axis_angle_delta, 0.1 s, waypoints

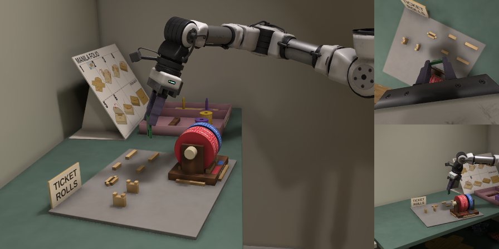R 754 220 160, 29 25 -92, 66 -75 0, 29. Camera 332 1039 429, 35 -89 -30, -93 -36 -2

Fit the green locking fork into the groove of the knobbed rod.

position: -3.1 -3.5 1.8; rotation: -0.01 0.01 1.00 14.4; gripper: 2.7
